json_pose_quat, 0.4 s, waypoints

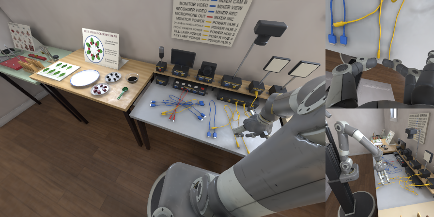R 409 -196 90, 1 -5 -100, 20 -98 5, 12, tips 0 -19 158, 30 125 157, 0 17 160, -30 123 158. Base. Head 16 52. Camera 12 178 701, 59 17 -79, 28 -96 0
{"arm": {"position": [0.409, -0.196, 0.090], "rotation": [0.026, 0.994, 0.103, 0.004], "gripper": 0.012, "thumb": [0.000, -0.019, 0.158], "index": [0.030, 0.125, 0.157], "middle": [0.000, 0.017, 0.160], "ring": [-0.030, 0.123, 0.158]}, "base": [0.000, 0.000, 0.000], "head": [0.281, 0.906]}

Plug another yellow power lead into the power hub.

{"arm": {"position": [0.407, -0.198, 0.074], "rotation": [0.027, 0.996, 0.087, 0.003], "middle": [0.000, 0.016, 0.160], "ring": [-0.030, 0.125, 0.157]}, "head": [0.282, 0.906]}
